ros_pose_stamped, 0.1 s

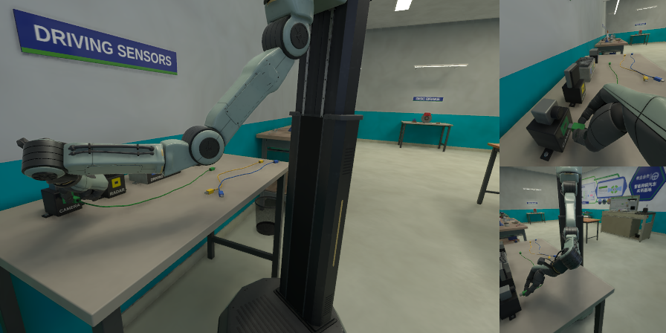R 673 -209 60, 33 -56 -76, -86 -51 0, 4, tips 22 39 148, 21 71 150, 8 54 76, -14 52 67. Base. Camera 601 628 351, -52 -81 -26, -85 53 3
pose: {position: {x: 0.6730, y: -0.2091, z: 0.0603}, orientation: {x: 0.815, y: -0.466, z: 0.300, w: 0.172}}
gripper: {position: 0.0041}
thumb: {thumb_x: 0.0220, thumb_y: 0.0393, thumb_z: 0.1484}
index: {index_x: 0.0213, index_y: 0.0706, index_z: 0.1502}
middle: {middle_x: 0.0082, middle_y: 0.0542, middle_z: 0.0758}
ring: {ring_x: -0.0135, ring_y: 0.0523, ring_z: 0.0668}
base: {forward: 0.0000, left: 0.0000, turn_left: 0.000}

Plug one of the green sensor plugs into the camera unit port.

pose: {position: {x: 0.6762, y: -0.2140, z: 0.0607}, orientation: {x: 0.816, y: -0.466, z: 0.297, w: 0.170}}
gripper: {position: 0.0000}
thumb: {thumb_x: 0.0230, thumb_y: 0.0467, thumb_z: 0.1463}
index: {index_x: 0.0225, index_y: 0.0629, index_z: 0.1478}
middle: {middle_x: 0.0081, middle_y: 0.0534, middle_z: 0.0764}
ring: {ring_x: -0.0135, ring_y: 0.0523, ring_z: 0.0667}
base: {forward: 0.0002, left: 0.0000, turn_left: 0.000}
